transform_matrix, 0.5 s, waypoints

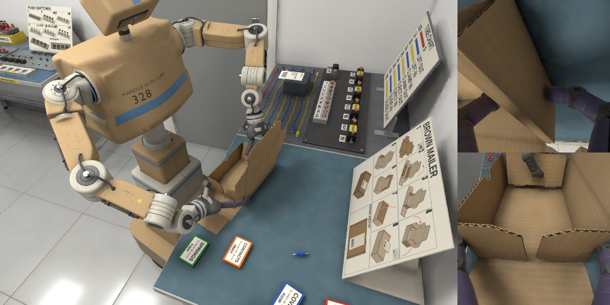R 481 -103 880, 0 91 -41, 100 1 1, 126, tips 0 -82 142, 0 78 144. L 501 92 874, 37 -30 -88, 33 93 -18, 27, tips 0 22 130, 0 -22 132. Base. Camera 895 -563 1643, -47 55 -69, 81 59 -8
right matrix: -0.009 1.000 -0.005 0.481 0.410 0.008 0.912 -0.103 0.912 0.006 -0.410 0.880; gripper: 0.126; thumb: 0.000 -0.082 0.142; index: 0.000 0.078 0.144
left matrix: -0.868 0.331 0.370 0.501 0.224 0.926 -0.303 0.092 -0.443 -0.180 -0.878 0.874; gripper: 0.027; thumb: 0.000 0.022 0.130; index: 0.000 -0.022 0.132
base: 0.000 0.000 0.000

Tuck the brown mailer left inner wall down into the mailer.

right matrix: -0.008 1.000 -0.003 0.481 0.410 0.006 0.912 -0.104 0.912 0.006 -0.410 0.879; gripper: 0.115; thumb: 0.000 -0.042 0.152; index: 0.000 0.017 0.150
left matrix: -0.835 0.371 0.406 0.506 0.306 0.927 -0.217 0.093 -0.457 -0.057 -0.888 0.867; gripper: 0.022; index: 0.000 -0.018 0.130
